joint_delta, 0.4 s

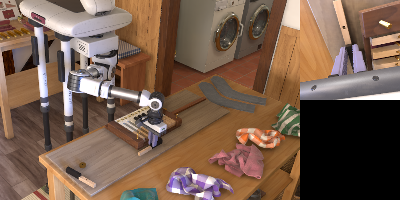R joints 64 106 -92 100 -74 85 125, 736 -117 43, 0 0 -100, -100 0 0, 13. Torso joints 579. Base. Camera 1625 -1131 1043, -58 64 -50, 71 70 7

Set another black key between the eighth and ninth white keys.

R501504505498505504499495 B500500500
